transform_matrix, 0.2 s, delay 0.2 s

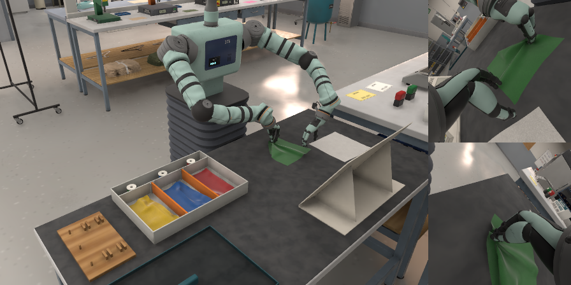R 349 90 18, -1 0 -100, -1 100 0, 0, tips 12 41 104, 19 38 104, 4 45 107. L 496 177 43, 0 8 -100, 2 100 8, 59, tips 12 -3 104, 18 -75 105, 4 -75 105. Base. Camera 1298 -1072 856, -66 56 -50, 65 76 0
right matrix: -1.000 -0.007 -0.006 0.349 -0.007 1.000 -0.004 0.090 0.006 -0.004 -1.000 0.018; gripper: 0.000; thumb: 0.012 0.041 0.104; index: 0.019 0.038 0.104; middle: 0.004 0.045 0.107
left matrix: -1.000 0.019 -0.004 0.496 0.019 0.997 0.076 0.177 0.006 0.076 -0.997 0.043; gripper: 0.059; thumb: 0.012 -0.003 0.104; index: 0.018 -0.075 0.105; middle: 0.004 -0.075 0.105
base: 0.000 0.000 0.000

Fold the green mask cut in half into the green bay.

right matrix: -1.000 -0.008 -0.006 0.349 -0.008 1.000 -0.004 0.090 0.006 -0.004 -1.000 0.018; thumb: 0.015 0.060 0.096; index: 0.016 0.029 0.099; middle: 0.004 0.033 0.101
left matrix: -1.000 0.019 -0.005 0.496 0.019 0.998 0.063 0.165 0.006 0.063 -0.998 0.045; thumb: 0.013 -0.004 0.104; index: 0.018 -0.075 0.106
